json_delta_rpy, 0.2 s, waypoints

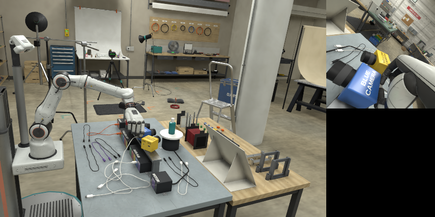R 630 -260 156, -4 -14 -99, 13 -98 13, 1, tips 22 51 155, 26 82 158, 9 64 90, -15 61 80, -31 59 72. Base. Camera 192 -1634 836, 38 87 -31, 92 -38 8

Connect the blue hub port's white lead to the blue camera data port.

{"arm": {"position": {"x": 7.0, "y": 4.3, "z": 1.6}, "rotation": {"roll": -0.3, "pitch": -0.4, "yaw": 0.6}, "grip": 0.00, "thumb": {"thumb_x": 5.9, "thumb_y": 24.5, "thumb_z": -14.2}, "index": {"index_x": 4.2, "index_y": -25.7, "index_z": -16.3}, "middle": {"middle_x": 0.0, "middle_y": 0.0, "middle_z": -0.1}, "ring": {"ring_x": -0.3, "ring_y": 0.3, "ring_z": -0.3}, "little": {"little_x": 0.6, "little_y": 0.1, "little_z": 0.7}}, "base": {"forward": -0.1, "left": 0.0, "turn_left": 0.0}}
